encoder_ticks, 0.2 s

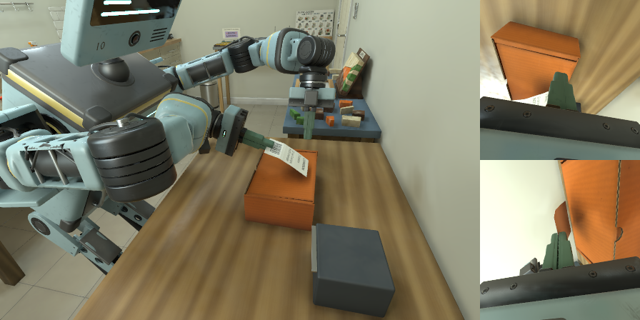R joints 137 13 -98 123 29 -104 16, 539 -3 144, 95 0 -32, -32 0 -95, 0. L joints 142 24 -97 68 117 -83 -46, 626 102 131, 0 -31 -95, 100 0 0, 0. Torso joints 284. Base. Camera 642 -556 438, -26 82 -51, 96 28 -5
3602,2198,933,3447,2380,868,2234,0,3663,2318,945,2825,3383,1102,1526,0,284,0,0,2048

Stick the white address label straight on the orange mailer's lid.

3601,2199,932,3449,2379,869,2234,0,3662,2316,945,2824,3383,1103,1527,0,284,0,0,2048
